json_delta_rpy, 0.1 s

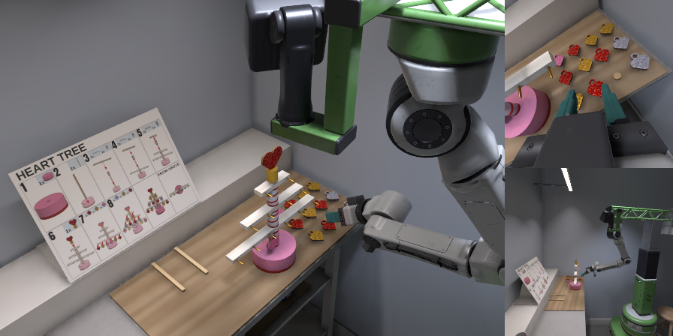R 583 -271 90, 73 -26 -63, -45 -88 -17, 44. Base. Camera 169 640 962, 50 -64 -58, -81 -59 -4

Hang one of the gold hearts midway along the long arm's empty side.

{"arm": {"position": {"x": 6.5, "y": -11.5, "z": -0.9}, "rotation": {"roll": 1.8, "pitch": 3.5, "yaw": -1.4}}}
